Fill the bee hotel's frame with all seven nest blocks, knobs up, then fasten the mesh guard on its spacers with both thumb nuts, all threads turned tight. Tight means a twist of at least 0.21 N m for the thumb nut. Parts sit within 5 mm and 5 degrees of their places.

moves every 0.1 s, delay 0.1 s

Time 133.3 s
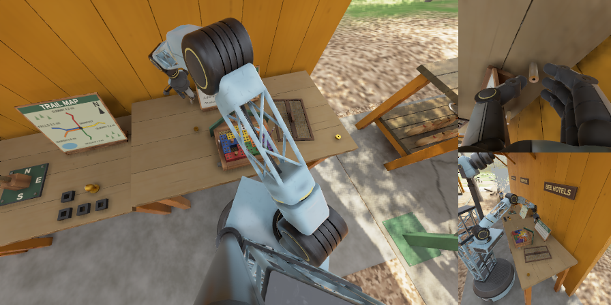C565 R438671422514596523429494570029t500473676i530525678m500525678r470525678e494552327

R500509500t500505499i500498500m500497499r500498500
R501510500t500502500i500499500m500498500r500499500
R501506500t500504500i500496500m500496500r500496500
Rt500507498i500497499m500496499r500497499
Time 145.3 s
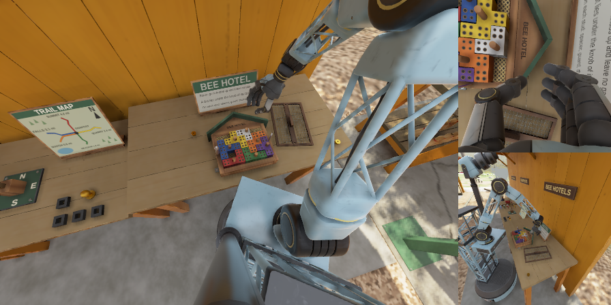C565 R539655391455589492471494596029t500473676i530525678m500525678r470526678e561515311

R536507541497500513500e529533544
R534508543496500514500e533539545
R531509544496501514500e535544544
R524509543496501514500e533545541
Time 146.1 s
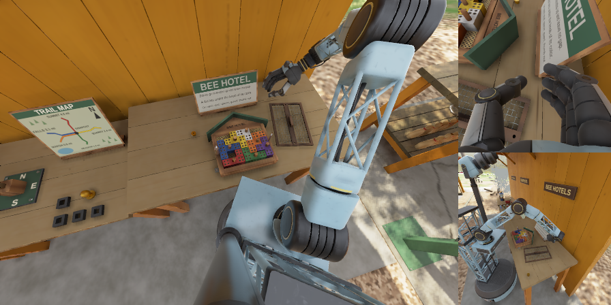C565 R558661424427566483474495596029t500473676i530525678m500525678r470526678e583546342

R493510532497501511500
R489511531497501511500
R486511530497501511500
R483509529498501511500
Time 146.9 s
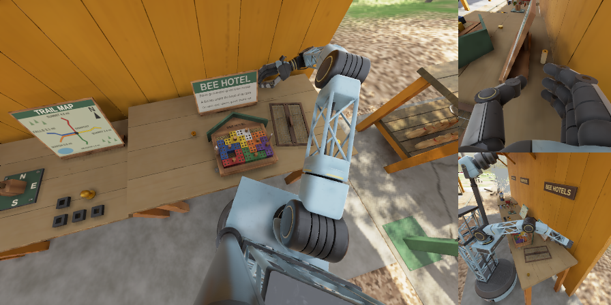C565 R548669449411539479475496597029t500473676i530525678m500525678r470526678e591587361

R483521509
R486516502
hold
hold
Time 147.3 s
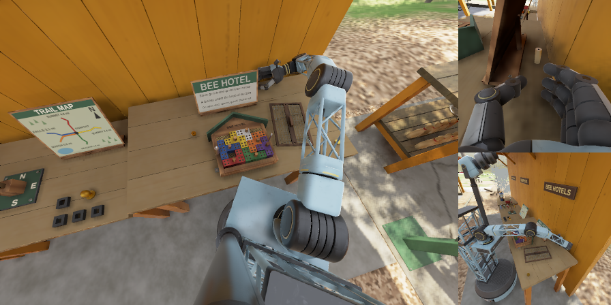C565 R542676452408534479476496597029t500473676i530525678m500525678r470526678e590601364

R501500500
hold
R493500499
R482499497e489490501
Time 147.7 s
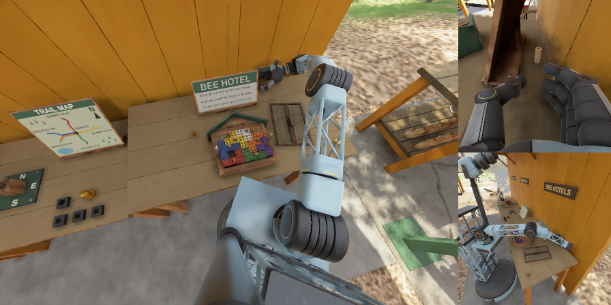C565 R542676453408534479476496597029t500473676i530525678m500525678r470526678e590601364

R473499496
R470500495
R470500495
R470499495
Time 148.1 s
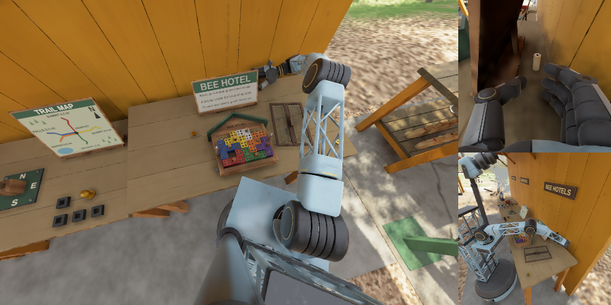C565 R531676451408534479476496597029t500473676i530525678m500525678r470526678e585596365

R469500496
R470500496
R471499496
R472499496
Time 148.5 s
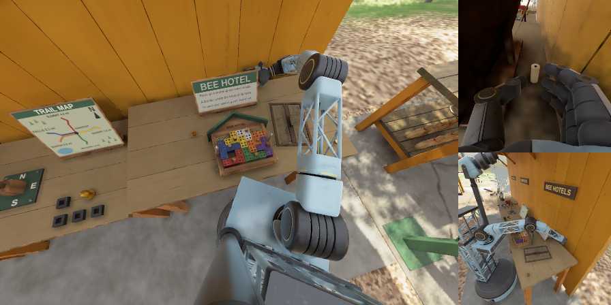C565 R518676449408534479476496597029t500473676i530525678m500525678r470526678e580592365

R480500497
R492500498
R499499499500500501500
hold
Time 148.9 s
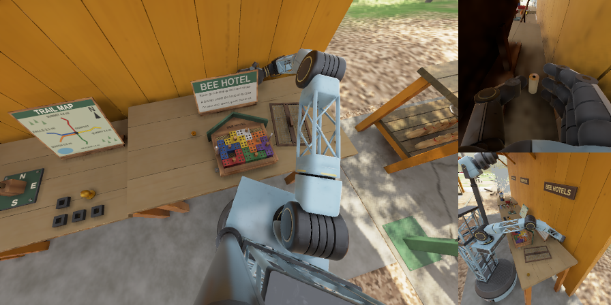C565 R511676448408534479476496597029t500473676i530525678m500525678r470526678e576590365

Rm500501500
R497501499t500502500i500498500m500498500r500497500
R493502498t500504499m500499500r500499500e493498500
R492502498t500502500
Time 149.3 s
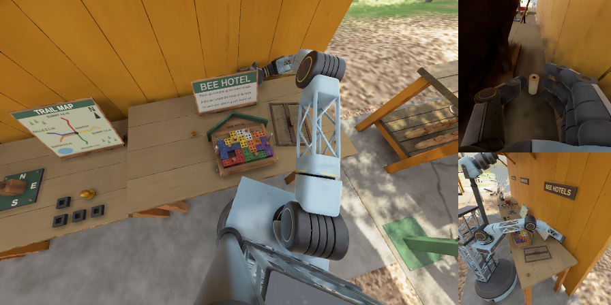C565 R510676448408533479477496597028t500473676i530524678m500525678r470524678e576590365

R495501499t500503500i500496500m500497500r500497500
R500501500t500505499i500497500m500498500r500498500
Rt500512496i500494498m500494499r500494499
Rt500502500i500498500m500499500r500499500
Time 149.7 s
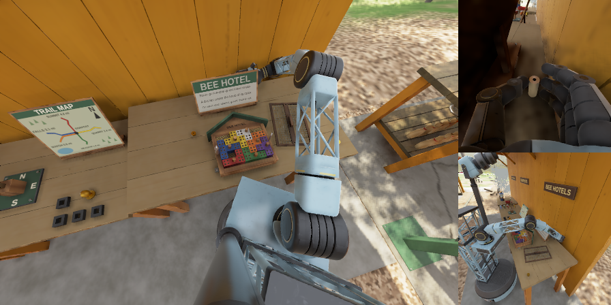C565 R508677447408533479476496597019t500479675i530520678m500522677r470522678e574590365

Rt500500501i500498500m500496500r500496500
Rt500503499i500498500m500497499r500498500
Rt500513495i500494498m500493498r500494498
Rt500517493i500492497m500493497r500494497
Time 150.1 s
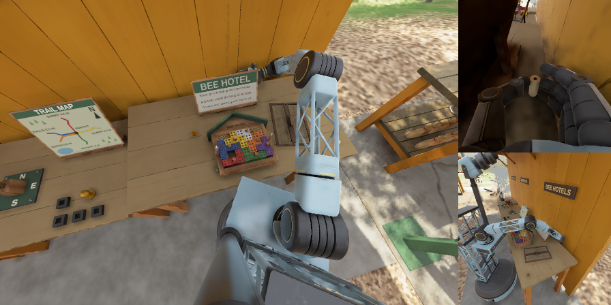C565 R509677447408533479476496597017t500480675i530518677m500520678r470519677e574590365

R501499500t500512495i500495498r500496498
R505497501t500509497i500497500m500488497r500497500
R512496502t500505498r500499500
R523497504t500504499i500500501r500500501
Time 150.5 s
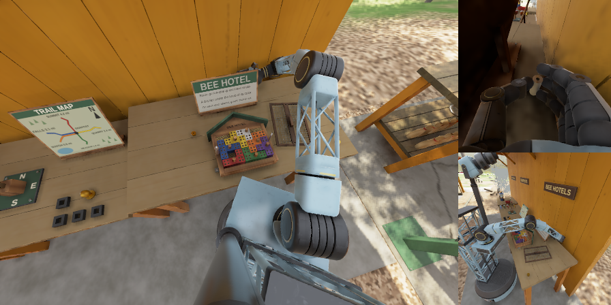C565 R510676448408533479476496597014t500486673i530512676m500524678r470514676e575590365

R532499505t500503499m500490497
R536500505t500501500i500502501m500492498r500501501
R536500505t500500501i500503501m500493498r500502501
R535500506t500499501i500503501m500494498r500502501
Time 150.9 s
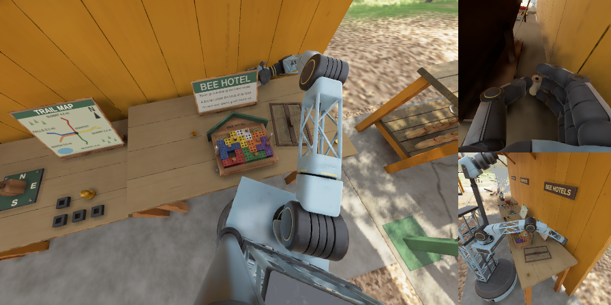C565 R523676450408534479477496597015t500484674i530512677m500522679r470515677e580593365

R535500506t500499501i500503501r500502501
R535499505m500496499r500502501
R534496505i500502500m500497499
R531487505t500500499i500502500r500502500
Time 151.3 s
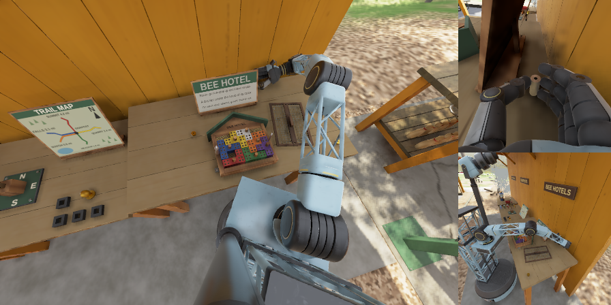C565 R540675453408534479476496597017t500481676i530516678m500521678r470517678e589600364

R524480504
R514484502m500498500
Rt500501500
R499500500500500500500t500504499i500499500m500497499r500499500
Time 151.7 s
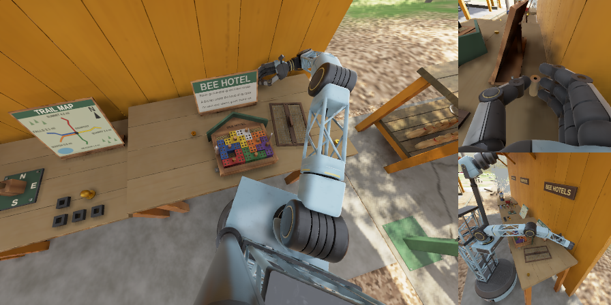C565 R547669454408534479476496597017t500480675i530517677m500521678r470519678e592600364

Rt500505499i500498500m500496499r500498500
R500499500
R501499497t500503499
R505493485500501500500t500502500e502473494
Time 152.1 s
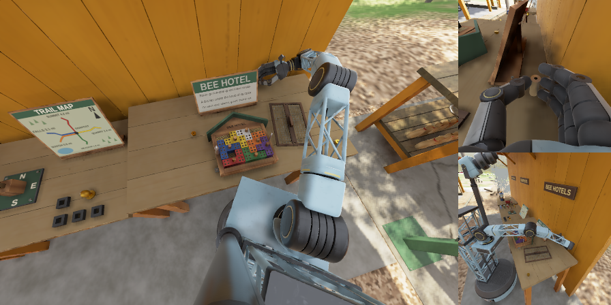C565 R547669454408534479477496597016t500482675i530515677m500521679r470517678e592600364

R510485471500502500500t500501500i500501500m500497499r500501500
R513480461500502500500
R513480456500502500500t500500499
R511480451500502500500r500501500
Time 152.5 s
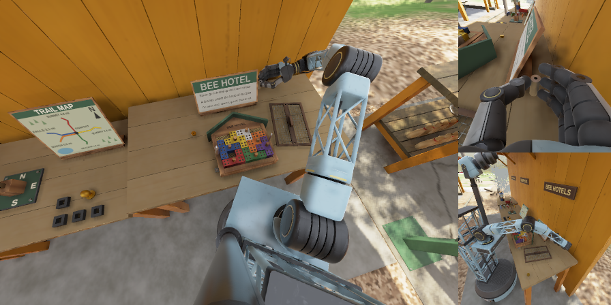C565 R551663441407533482480495598016t500481676i530516678m500521679r470518678e595583358

R510479448500502500500
R508480446500501500500t500501500m500498499e504450471
R506482446499501500500t500503500m500497499e501454471
R504484445499501500500t500504499i500499500r500499500e501458470
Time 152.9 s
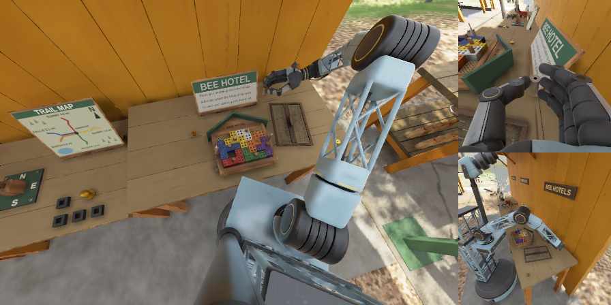C565 R555655417406533487484495599017t500480676i530516678m500520678r470518678e599554342

R503486445500501500500e501461469
R501487444500501500500t500502499e499464469
R499488444499501501500i500501500e498466469
R498489444499501501500t500501500r500501500e497468470
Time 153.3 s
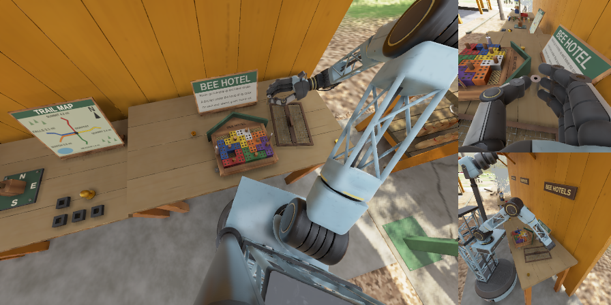C565 R556650396406533490487495599016t500481675i530515677m500521678r470517678e599541332

R498489445500501500500m500498499
R498488444500501500500
R498489444500502500500t500501500
R498489444499502501500
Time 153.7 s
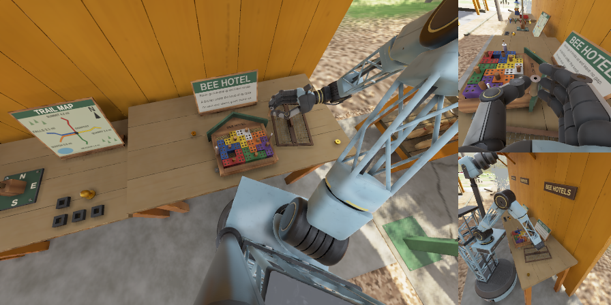C565 R555645372406532493491495599017t500481676i530517678m500521678r470518678e598528318

R498490445499501501500m500498500
R499493452t500501500
R499496462500500500500e494488482
R500499478
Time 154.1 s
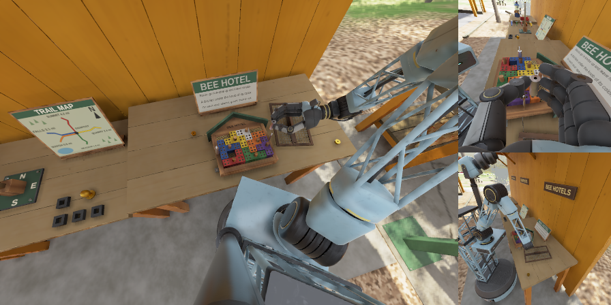C565 R554642351405532496494495600017t500480676i530517678m500521679r470518678e597519305

R500500492
R501500499
hold
R500500500
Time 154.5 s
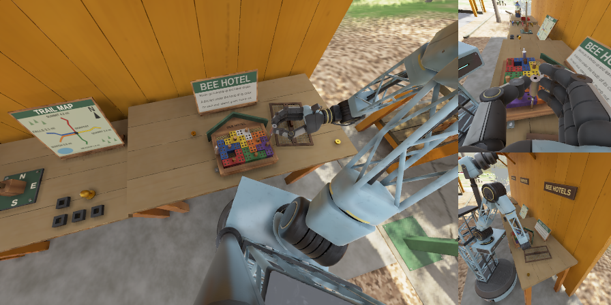C565 R554642347405532496494495600017t500480676i530517678m500521679r470518678e596517302

R503502501499500501500
R506504502
R505504502499501501500
hold
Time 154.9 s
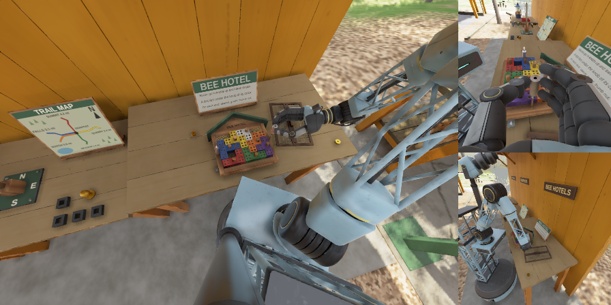C565 R556643347405530496494496600017t500480676i530517678m500521679r470518678e597518304

R500502500
R500503500
R500504500
R500504500
